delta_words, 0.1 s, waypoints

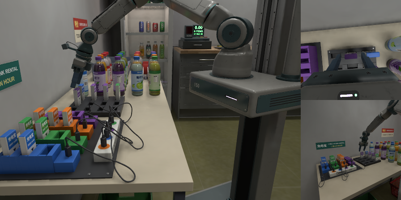R -342 236 1008, -35 94 -1, -3 0 100, 64. Base. Camera 357, 0 30 95, 100 0 0

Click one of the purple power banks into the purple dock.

R down 17 tipaway 0 B500500500
